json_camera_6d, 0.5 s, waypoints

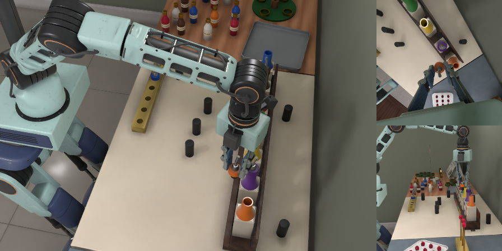R 112 94 1052, 0 62 78, 83 44 -34, 30. Base. Camera 1903, 0 -63 -77
{"arm": {"position": [0.112, 0.094, 1.052], "rotation": [0.557, -0.650, 0.517, 0.830, 0.438, -0.344], "gripper": 0.030}, "base": [0.000, 0.000, 0.000]}

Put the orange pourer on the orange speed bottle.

{"arm": {"position": [0.141, 0.142, 1.021], "rotation": [0.558, -0.647, 0.519, 0.830, 0.433, -0.352], "gripper": 0.000}, "base": [0.000, 0.000, 0.000]}
